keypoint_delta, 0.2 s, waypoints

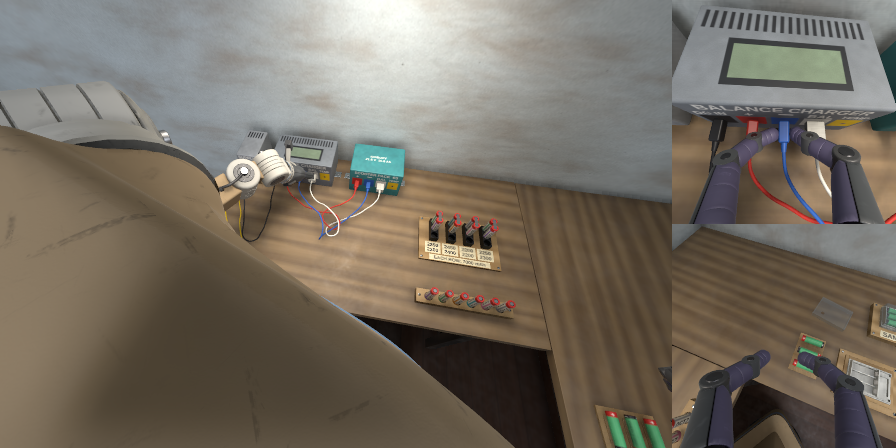R 558 494 -47, 63 77 10, 16 0 -99, 31, tips 0 -24 146, 0 24 146. L -117 633 549, 16 80 59, 99 -10 -13, 11, tips 0 14 144, 0 -13 145. Base. Head 45 60. Camera 1512, 0 86 50, 100 0 0

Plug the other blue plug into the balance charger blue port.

R500500500499500505501500496t500501499i500500500 L499496498496500500505500500t500500500i500499500 B500500500
